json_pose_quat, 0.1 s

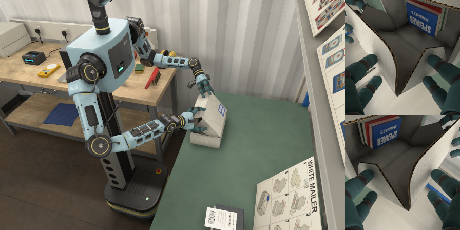R 497 -15 1026, 55 72 -42, -22 61 76, 79, tips 19 -48 131, 19 48 131, -19 47 131, -19 -48 131. L 499 173 1027, 53 -73 -42, 23 60 -76, 69, tips 18 43 131, 19 -43 131, -19 -40 131, -19 40 131. Base. Camera 660 -866 1846, -26 69 -67, 95 29 -6
{"right": {"position": [0.497, -0.015, 1.026], "rotation": [0.310, 0.032, 0.843, 0.439], "gripper": 0.079, "thumb": [0.019, -0.048, 0.131], "index": [0.019, 0.048, 0.131], "middle": [-0.019, 0.047, 0.131], "ring": [-0.019, -0.048, 0.131]}, "left": {"position": [0.499, 0.173, 1.027], "rotation": [0.304, -0.023, 0.842, -0.444], "gripper": 0.069, "thumb": [0.018, 0.043, 0.131], "index": [0.019, -0.043, 0.131], "middle": [-0.019, -0.040, 0.131], "ring": [-0.019, 0.040, 0.131]}, "base": [0.000, 0.000, 0.000]}

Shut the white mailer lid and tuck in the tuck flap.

{"right": {"position": [0.486, -0.017, 1.013], "rotation": [0.365, 0.003, 0.820, 0.442], "thumb": [0.019, -0.046, 0.131]}, "left": {"position": [0.488, 0.175, 1.012], "rotation": [0.359, 0.006, 0.819, -0.447], "gripper": 0.066, "thumb": [0.019, 0.042, 0.131], "index": [0.019, -0.041, 0.131], "ring": [-0.019, 0.041, 0.131]}}
